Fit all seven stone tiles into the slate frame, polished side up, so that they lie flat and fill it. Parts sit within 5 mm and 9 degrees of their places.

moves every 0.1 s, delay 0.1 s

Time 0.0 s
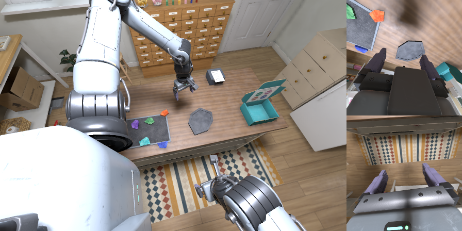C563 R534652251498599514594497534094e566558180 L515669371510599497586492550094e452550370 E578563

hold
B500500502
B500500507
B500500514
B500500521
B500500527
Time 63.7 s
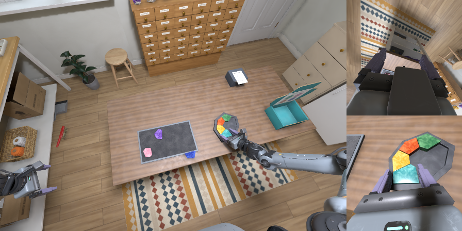C566 R584717311463566565587501549070e635602252 L361668243503599511448492585094e363549180 E487566

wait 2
R500496500
R500492500
R501486500
R499482500500500500514
R493480500500499500500
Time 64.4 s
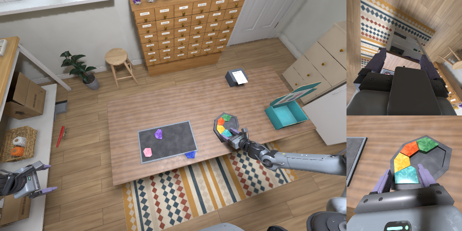C566 R584713311463566565587500549070e636599251 L361668243503599511448492585094e363549180 E487566

R484481500501498500500
R469487500501496501500e498497507
R456492501500494501500
R449495501501493500500
R449499499501493500500
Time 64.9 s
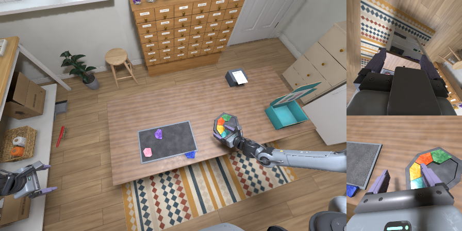C566 R569705311458565563584501555084e637595253 L361668243503599511448492585094e363549180 E487566

R450500499500493501500
R450500500500494501500
R450500500501494500500
R450500499501493500500
R451499500500493501500e478514517
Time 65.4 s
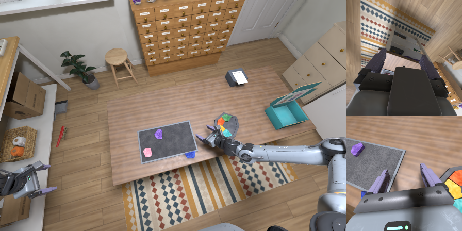C566 R541705311450564558576500565084e628604259 L361668243503599510448492585094e363549180 E487566

R451499500500494501500e476513518
R450500500501494500500
R450500499500493500500
R451499499500493501500
R451499500501494501500
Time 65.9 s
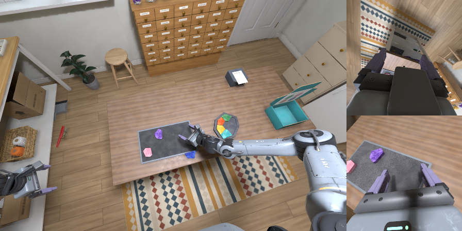C566 R514705310442563552567500574084e615612268 L361668243503599510448492585094e363549180 E487566

R450500499501494500500
R451500500500493500500
R451501500500493501500
R452502499500494501500e464509512
R459504498500495500500
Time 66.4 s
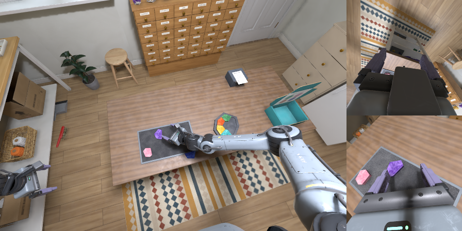C566 R486705310436562545557500582084e597620274 L361668243503599511448492585094e363549180 E487566

R469506500500496500500
R480506500500497500500
R488505500500498500500
R494504500
R499504499
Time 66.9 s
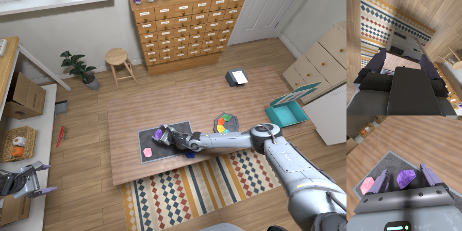C566 R473708310433562541552500585084e584623277 L361668243503599511448492585094e363549180 E487566

R501503500
R500502500
hold
hold
hold
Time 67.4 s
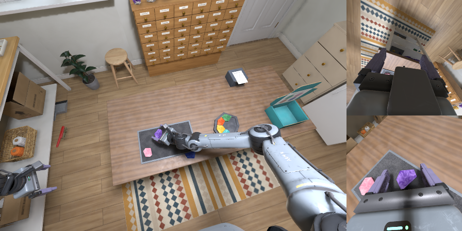C566 R473709310433562541552500585084e583623277 L361668243503599511448492585094e363549180 E487566

R501504500
R500508500
R500512499
R500513499
R500511500
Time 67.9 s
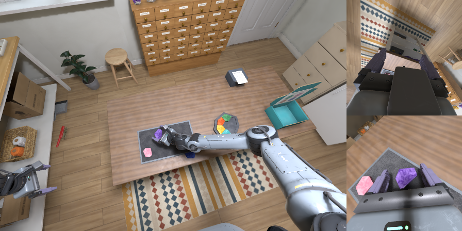C566 R473713310433562541552500585084e582625276 L361668243503599511448492585094e363549180 E487566

R500508500
R500506500
R500504500
hold
hold
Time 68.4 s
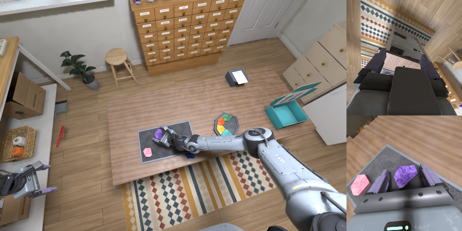C566 R473716310433562541552500585084e580627275 L361668243503599511448492585094e363549180 E487566

R501500500500500500473
hold
hold
hold
hold
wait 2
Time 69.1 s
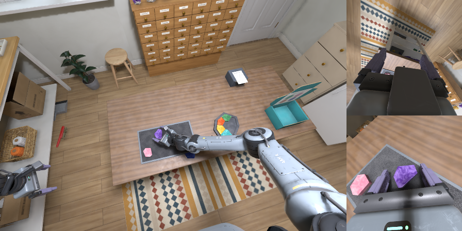C566 R473716310433562541552500585080e580627274 L361668243503599511448492585094e363549180 E487566

hold
hold
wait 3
R500496500
R500491500
R500486501
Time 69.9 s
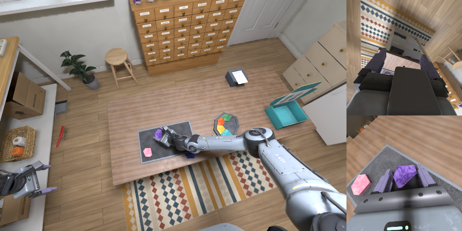C566 R473715310433562541552500585066e580626275 L361668243503599511448492585094e363549180 E487566

R500482500
R507480501
R517481504
R532487506
R545492508
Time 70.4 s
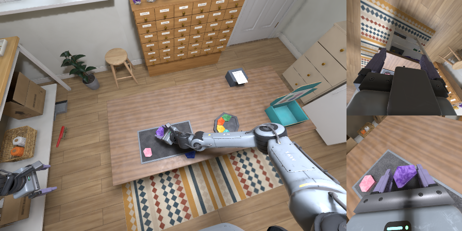C566 R478706311433562541553500585066e587621277 L361668243503599511448492585094e363549180 E487566

R552496509
R552499509
R551501509
R551501509e530483491
R552500510500501500500e528482491
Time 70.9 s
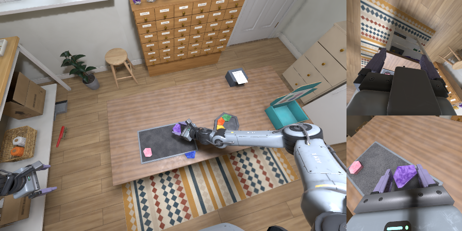C566 R506704316433562541552500585066e607613274 L361668243503599511448492585094e363549180 E487566

R552500510e526483490
R552500509e525484489
R552500509e523485488
R552500509e520486488
R551500510501501500500e518487488
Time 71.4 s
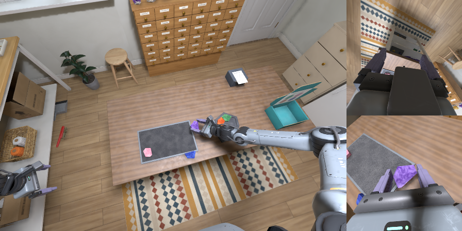C566 R535704321433562542553500585066e622603268 L361668243503599511448492585094e363549180 E487566

R551500510e516488489
R552500509
R552500509
R551500509
R551500509500501500500
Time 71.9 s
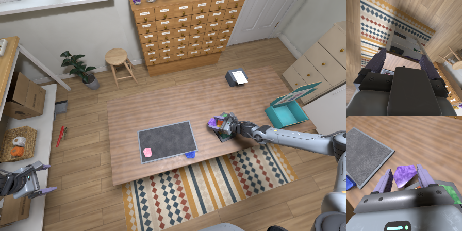C566 R564705326434561543554500584066e630597262 L361668243503599511448492585094e363549180 E487566

R552500510
R552502509
R551504509
R543507507
R532510506500501500500
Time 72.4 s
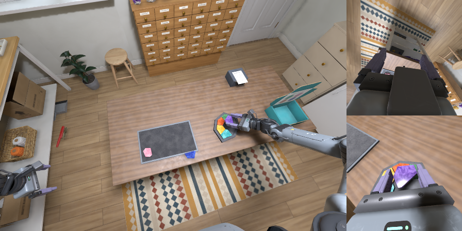C566 R592706331434562543554500584066e633596258 L361668243503599511448492585094e363549180 E487566

R521509505
R513507502
R507506501
R502507500
R499506500
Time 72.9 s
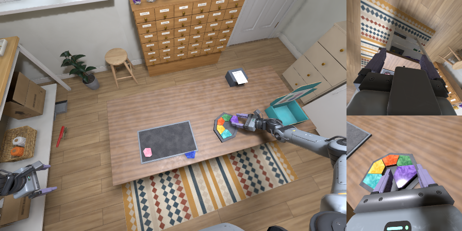C566 R600710332434561543555500583066e630602258 L361668243503599511448492585094e363549180 E487566

R500504500
R500502501
R500501501
hold
hold
R500500500
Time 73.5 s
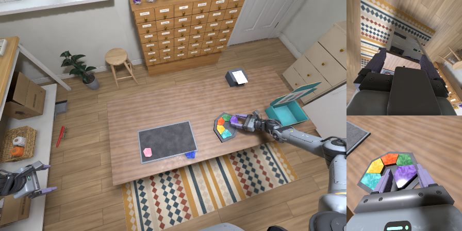C566 R600712333434562544555500583066e629604259 L361668243503599511448492585094e363549180 E487566

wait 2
R500500500
R500501500
R500503500
R500504500
R500505500
R501505500
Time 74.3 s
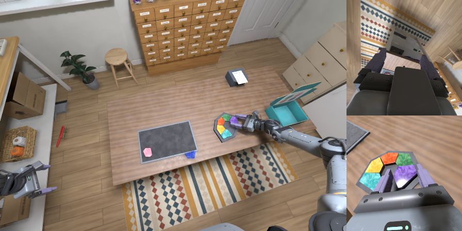C566 R600713333434561544555500583066e628606259 L361668243503599511448492585094e363549180 E487566

R500505499
R500504500
R501503502500499500500
R502502503499497500500
R502502502
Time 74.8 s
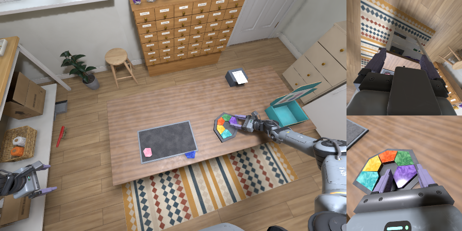C566 R601716333434562543554500584066e626609259 L361668243503599511448492585094e363549180 E487566

R501502501
hold
hold
R500500500500500500510
R500500500500500500505
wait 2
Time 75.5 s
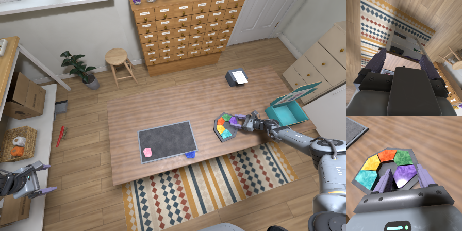C566 R601716333433562541553500585066e624610260 L361668243503599511448492585094e363549180 E487566

hold
hold
hold
hold
hold
hold
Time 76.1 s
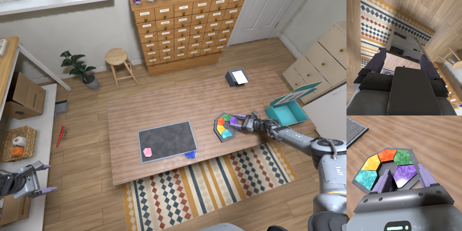C566 R601716333433562541553500585071e624610260 L361668243503599511448492585094e363549180 E487566

hold
R500496500
R500491500
R501486501
R500482499500500500487
R494480495501498500500
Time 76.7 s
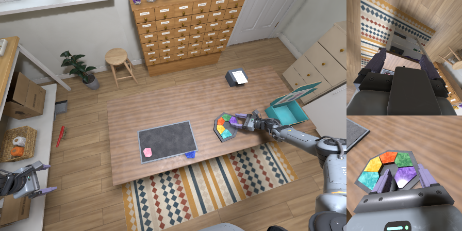C566 R601713333433562541553500585071e627606260 L361668243503599511448492585094e363549180 E487566

R486482490501496500500
R473487481502493499500
R462491472503490498500
R457496467503489498500e506485500
R456499467503489498500e502491502
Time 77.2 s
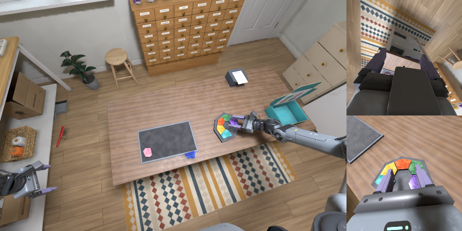C566 R590705325431562537544496590058e634594258 L361668243503599511448492585094e363549180 E487566

R456500468504488498500e500494503
R457500467504488499500
R457500467504489499500
R457500467503489499500
R457500468504488499500
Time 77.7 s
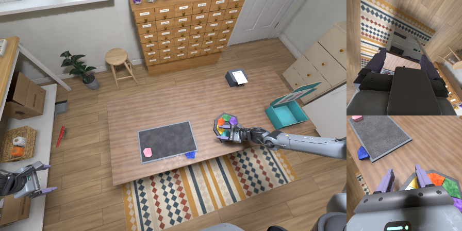C566 R566705307426562526524488596058e635592259 L361668243503599511448492585094e363549180 E487566

R457500469504489499500
R457500467504489499500
R457500467504489500500
R457501467504489500500
R458503468504489499500e484512514
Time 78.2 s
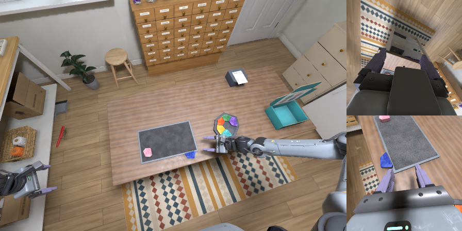C566 R542705289423562515503480598058e631595262 L361668243503599511448492585094e363549180 E487566

R465507473503490500500
R473510480502493500500
R482510486501495500500
R489507491501497500500
R496505497
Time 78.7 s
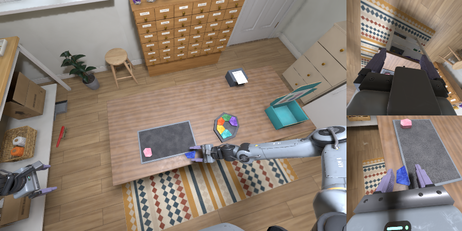C566 R525708276421561506488475596058e623603268 L361668243503599510448492585094e363549180 E487566

R499504499
R500503501
hold
hold
hold
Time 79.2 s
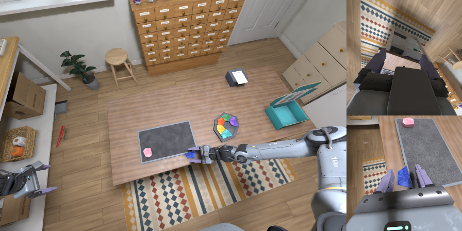C566 R524710275421562505487475596058e621604268 L361668243503599511448492585094e363549180 E487566

R500504500
R499509500
R499512500500500499500
R500513500
R501511500
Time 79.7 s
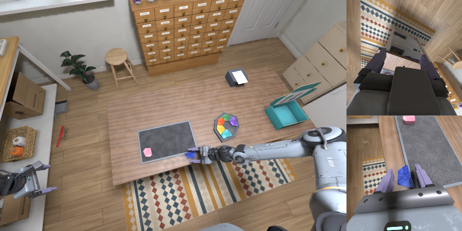C566 R524714275422562505487475596058e619606268 L361668243503599511448492585094e363549180 E487566

R500509500
R500506501
R500503500
R500502500
R500501500
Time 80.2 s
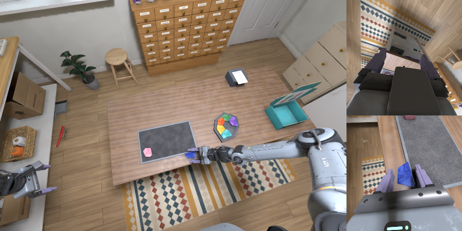C566 R524718275422562505487475596058e617609268 L361668243503599511448492585094e363549180 E487566

hold
R500500500500500500473
hold
R500500500
hold
hold
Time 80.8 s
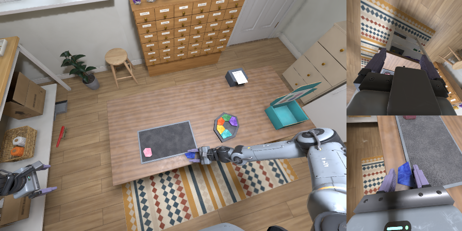C566 R524718275422562505487475596042e617609268 L361668243503599511448492585094e363549180 E487566

hold
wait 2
R500495500
R500489500
R501484501
R501480500
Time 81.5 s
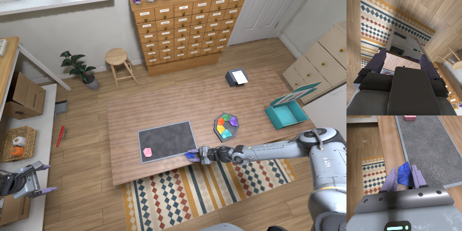C566 R524716275422562505487475596041e618608268 L361668243503599511448492585094e363549180 E487566

R503478502499502500500
R506478505499506500500
R511484508499511500500
R516491512498516500500
R518496514498518500500
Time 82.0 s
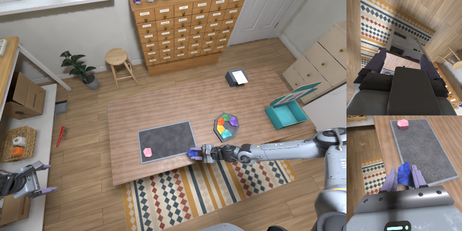C566 R527705277423563512495476597041e626601266 L361668243503599511448492585094e363549180 E487566

R518498514499518500500
R519500514499518500500e506499492
R519501513498518500500
R519500513498518500500
R519500513498518501500
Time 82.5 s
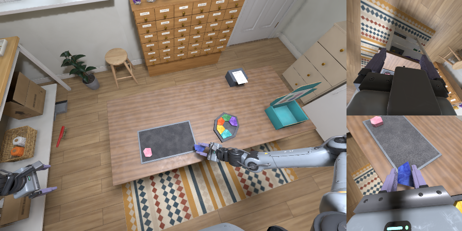C566 R537705285431564535528480594041e630600260 L361668243503599511448492585094e363549180 E487566

R520500514499518501500
R520500514499518500500
R520500512498519500500
R520500513499519501500
R520500513499518501500
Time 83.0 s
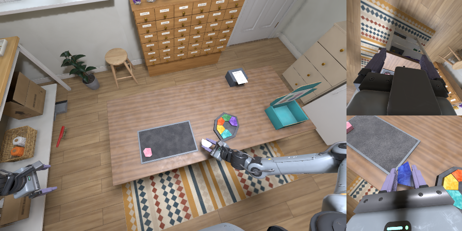C566 R548705292446565554559483579041e632601256 L361668243503599511448492585094e363549180 E487566

R520500512499518501500
R520500513499518501500
R520500512499518501500
R520500512499518501500
R520500512499518502500
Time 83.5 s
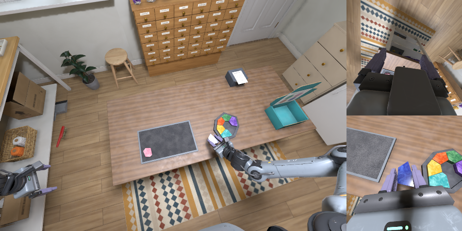C566 R559705299466565568583486555041e633603254 L361668243503599511448492585094e363549180 E487566

R520500512499518502500e498502502
R521500511499518501500
R521500511499518501500
R520500511500518502500
R521500511500518502500
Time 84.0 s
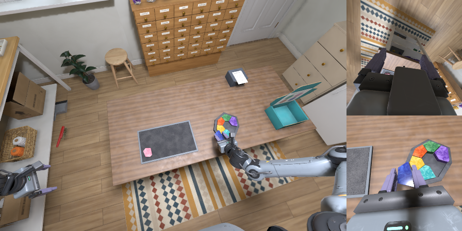C566 R570705305489566574597490523041e632604254 L361668243503599511448492585094e363549180 E487566

R521499511500518501500
R521499511500518501500
R520500510500518502500
R521500510500518502500
R521500510500518501500
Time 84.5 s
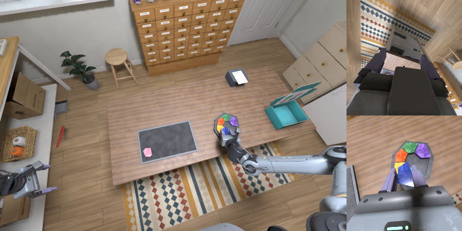C566 R582705311512566574599493489041e631606254 L361668243503599511448492585094e363549180 E487566

R520500510500518501500
R520500510500518502500
R520501509500518502500
R520504508500518502500
R516507507500515501500
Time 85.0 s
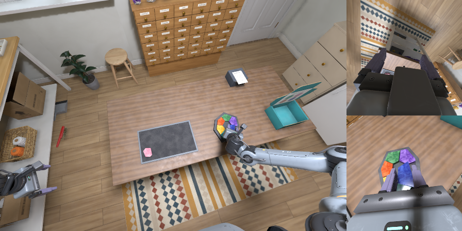C566 R593705317535567566590497456041e631607253 L361668243503599511448492585094e363549180 E487566

R513510506500511501500
R509509504501508501500
R505507502501505500500
R502506501500502500500
R500506500
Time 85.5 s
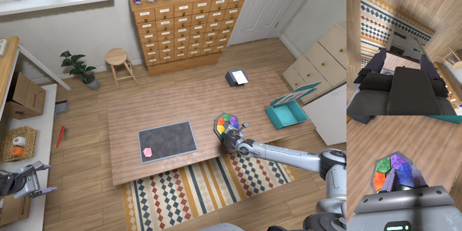C566 R599710320546567558579498439041e629612251 L361668243503599511448492585094e363549180 E487566

R500505500
R500503500
R500502501
hold
hold
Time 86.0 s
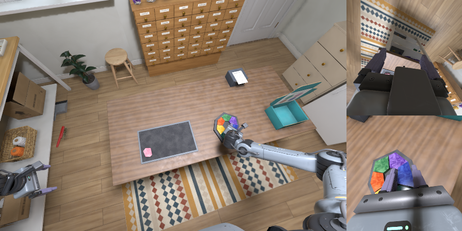C566 R600712320546567558579499439041e628613251 L361668243503599511448492585094e363549180 E487566

R500500500
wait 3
R500501500
R499502499
R499503499
R500504500
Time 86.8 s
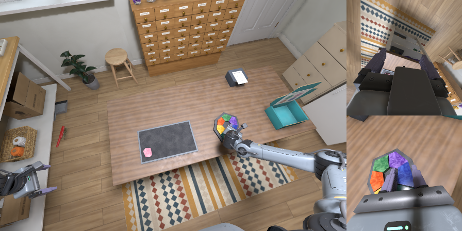C566 R599713320546567558579499439041e627614251 L361668243503599511448492585094e363549180 E487566

R500505500
R500505500
R500505500
R500505500
R500503499
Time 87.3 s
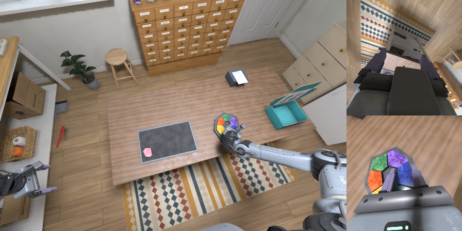C566 R599716320546567558579499439041e626615251 L361668243503599511448492585094e363549180 E487566

R501501499500499500500
R501501499
R501502500
hold
hold
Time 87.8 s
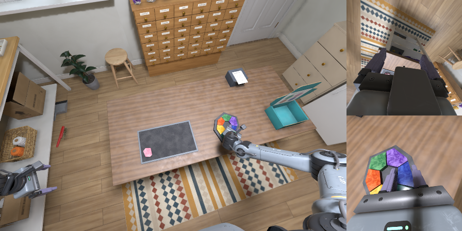C566 R599717319546567559580499440041e625616251 L361668243503599511448492585094e363549180 E487566

hold
R500500500500500500510
R500500500500500500505
hold
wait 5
R500496500
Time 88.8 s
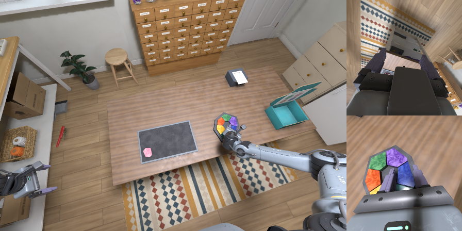C566 R599717319546567559580499440046e625616251 L361668243503599511448492585094e363549180 E487566

R500491500
R500486500
R499482500500500500525
R495480499500498500500
R488482498500494500500
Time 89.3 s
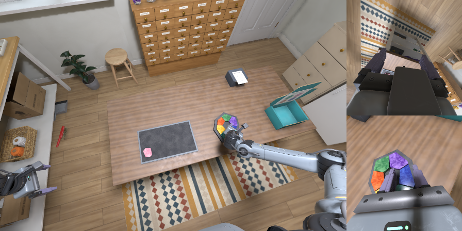C566 R599710319545567559580499440046e628612251 L361668243503599511448492585094e363549180 E487566

R475487495501489500500
R464492493501485500500
R459496492500482500500
R459499492500482500500
R459500492501482500500
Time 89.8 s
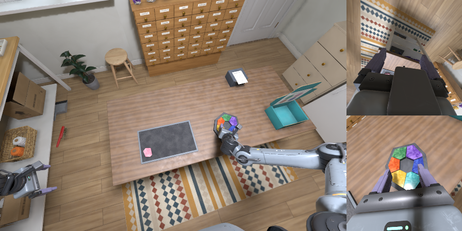C566 R582705316529567569593499462071e628608256 L361668243503599511448492585094e363549180 E487566

R458500491501482500500e486505514
R459500491501482500500
R459500491501482500500
R459500490500482500500
R459500490500482500500
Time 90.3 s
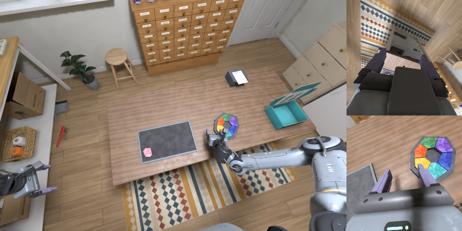C566 R560705310504566575600499496071e621612262 L361668243503599511448492585094e363549180 E487566

R459500491501482500500
R459500490501482500500
R459500489500482501500
R459500489500482501500e490500510
R459500489500482500500
